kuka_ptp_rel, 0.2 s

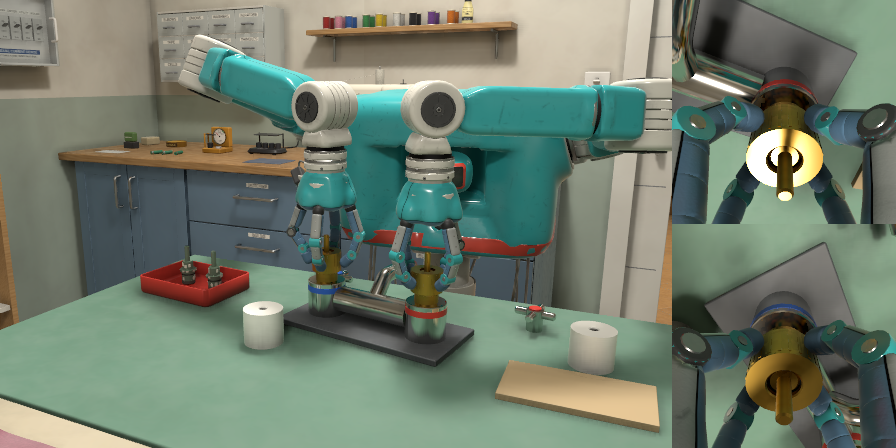R joints 109 41 -92 91 -70 78 154, 475 -87 93, -1 0 -100, -8 100 0, 38, tips 0 -26 123, 26 0 123, 0 26 123, -26 0 123. L joints 97 33 -74 78 -84 92 -152, 514 68 93, 0 0 -100, -80 60 0, 38, tips 0 26 122, 25 0 122, 0 -26 122, -26 0 123. Torso joints 340. Base. Camera 1262 230 338, -91 -35 -23, -36 93 0

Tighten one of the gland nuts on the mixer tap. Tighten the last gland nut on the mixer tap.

R: PTP_REL {A1 -0.88, A2 0.01, A3 1.25, A4 -0.06, A5 -0.86, A6 0.94, A7 -11.58}
R: GRIP(43.0)
R: SET_thumb({thumb_x 0.0, thumb_y -3.5, thumb_z -0.3})
R: SET_index({index_x 3.8, index_y 0.0, index_z -0.3})
R: SET_middle({middle_x 0.0, middle_y 3.9, middle_z -0.2})
R: SET_ring({ring_x -3.8, ring_y 0.0, ring_z -0.3})
L: PTP_REL {A1 1.20, A2 0.28, A3 -1.74, A4 0.20, A5 1.05, A6 -1.14, A7 12.45}
L: GRIP(42.6)
L: SET_thumb({thumb_x 0.0, thumb_y 4.0, thumb_z 0.8})
L: SET_index({index_x 3.9, index_y 0.0, index_z 0.8})
L: SET_middle({middle_x 0.0, middle_y -3.7, middle_z 0.7})
L: SET_ring({ring_x -3.0, ring_y 0.0, ring_z 0.7})
